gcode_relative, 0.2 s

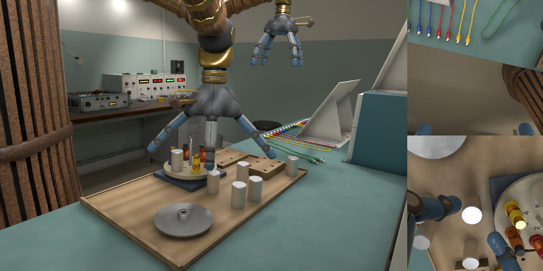R 532 -216 104, -1 0 -100, 1 100 0, 54, tips 0 -37 179, 145 0 158, 0 37 179, -146 0 158. L 778 326 337, 0 0 -100, 37 -93 0, 195, tips 0 110 179, 110 0 179, 0 -110 179, -110 0 179. Camera 548 -838 330, -5 96 -26, 100 6 3

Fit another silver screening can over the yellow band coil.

T1 G91 G1 X6.5 Y2.7 Z-5.4 A0.2 B-0.3 C0.3 S54.2
T2 G91 G1 X0.1 Y0.4 Z-0.2
